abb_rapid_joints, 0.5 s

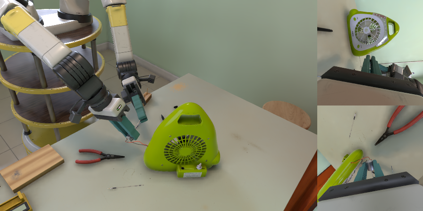R joints 23 76 40 43 -24 51 -107, 880 -172 83, 34 40 -85, -91 -10 -41, 23. L joints -15 73 -6 83 -19 -57 74, 864 -110 108, 86 -49 -13, -8 -38 92, 6. Camera 1284 -521 603, -52 60 -60, 72 69 6
T_ROB_R: MoveAbsJ [22.8,75.8,40.1,42.6,-23.6,50.5,-106.8], vmax, fine, tool0;
T_ROB_R: g_MoveTo 23.1;
T_ROB_L: MoveAbsJ [-14.8,72.7,-6.2,83.3,-19.0,-57.0,73.6], vmax, fine, tool0;
T_ROB_L: g_MoveTo 6.1;

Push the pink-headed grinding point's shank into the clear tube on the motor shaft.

T_ROB_R: MoveAbsJ [22.9,75.8,40.3,42.7,-23.4,50.6,-106.9], vmax, fine, tool0;
T_ROB_R: g_MoveTo 0.0;
T_ROB_L: MoveAbsJ [-14.3,71.9,-6.3,84.4,-19.9,-57.3,73.9], vmax, fine, tool0;
T_ROB_L: g_MoveTo 18.0;
